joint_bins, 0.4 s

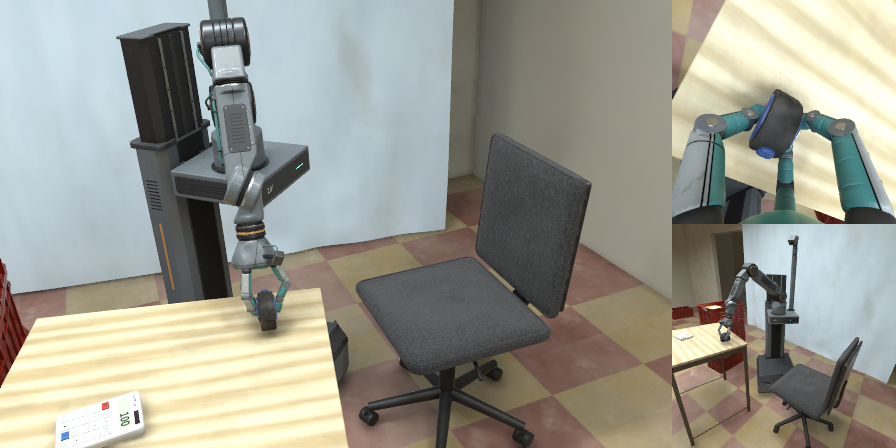R joints 55 50 101 -2 12 85, 401 -486 810, 19 -27 -95, -81 -59 0, 27, tips 0 -32 147, 12 10 143, -13 10 143. Torso joints 514. Camera 1017 -1380 1549, -39 80 -46, 91 41 -5

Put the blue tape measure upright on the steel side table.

128 132 127 130 125 128 20 128 128 128 128 128 128 128 128 128 128
